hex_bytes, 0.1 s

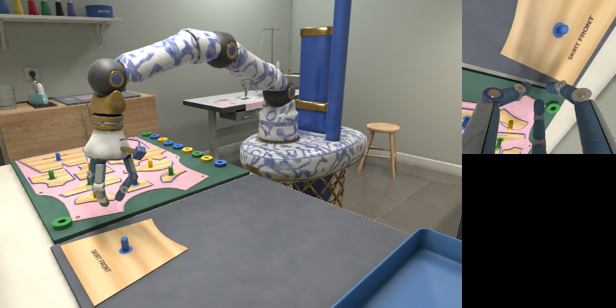R -275 297 624, -11 99 -8, -85 -14 -50, 25, tips 0 -21 146, 18 10 147, -18 10 146. Base. Camera 386, -1 32 95, 100 3 0

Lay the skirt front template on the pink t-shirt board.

90E7FF8037D1826787D1D800800800800800800800800800800800800
